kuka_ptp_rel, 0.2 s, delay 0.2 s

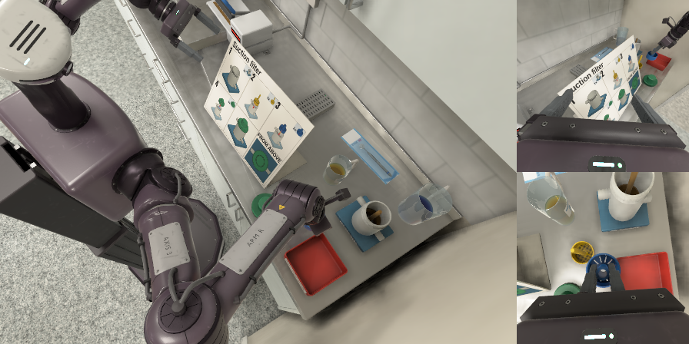R joints 40 130 -50 130 -51 7 -49, 336 -499 130, 34 -14 -93, -37 -93 0, 21. L joints 74 58 -42 121 -65 14 -91, 473 56 312, 32 -78 -54, -93 -35 -4, 110. Torso joints 734. Base. Camera 39 -499 900, 34 25 -91, 66 -75 4

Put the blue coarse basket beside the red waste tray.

R: PTP_REL {A1 -0.63, A2 -1.13, A3 -5.94, A4 1.94, A5 4.30, A6 -5.41, A7 -1.93}
R: GRIP(0.0)
L: PTP_REL {A1 0.00, A2 -0.05, A3 -0.05, A4 -0.08, A5 0.00, A6 -0.02, A7 -0.06}
